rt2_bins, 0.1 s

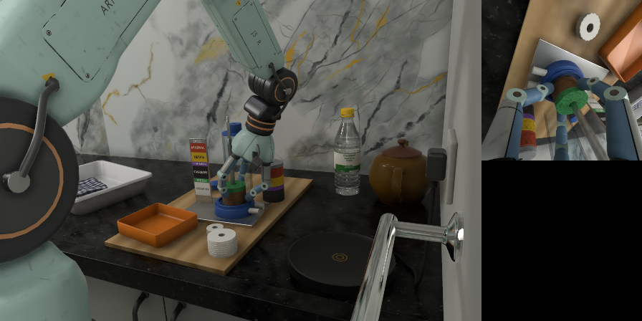R 517 -117 71, 12 34 -93, 33 87 36, 48, tips 0 -23 147, 32 17 147, -33 18 147. Base. Camera -265 -252 369, 95 16 -28, 14 -99 -7

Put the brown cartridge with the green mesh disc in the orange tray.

0 128 128 128 128 128 128 195 128 128 128 127 129 128 129 128 128 128 128 128
